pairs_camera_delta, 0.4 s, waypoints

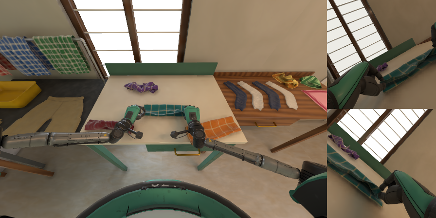R 132 19 647, 3 -2 100, -7 -100 -2, 0, tips 12 41 124, 19 50 125, 6 45 63, -10 43 56, -22 41 51. L -117 20 647, 32 3 95, -13 99 1, 0, tips 15 -41 124, 16 -56 125, 7 -45 63, -10 -43 56, -22 -42 51. Base. Head 0 48. Camera 1394, 0 -64 -77

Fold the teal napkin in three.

R: position x=+1 y=+7 z=-2 rotation rx=+2.5 ry=-0.4 rz=+0.3 thumb thumb_x=+5 thumb_y=+13 thumb_z=-5 index index_x=+1 index_y=-12 index_z=-5 middle middle_x=+0 middle_y=+0 middle_z=+0 ring ring_x=+0 ring_y=+0 ring_z=+0 little little_x=+1 little_y=+0 little_z=+1 | L: position x=+0 y=+3 z=-1 rotation rx=+2.5 ry=+0.4 rz=-0.3 thumb thumb_x=+1 thumb_y=-10 thumb_z=-4 index index_x=+1 index_y=+9 index_z=-3 middle middle_x=+0 middle_y=+0 middle_z=+0 ring ring_x=+0 ring_y=+0 ring_z=+0 little little_x=+1 little_y=+1 little_z=+1 | base forward=+0 left=+0 turn_left=+0.0
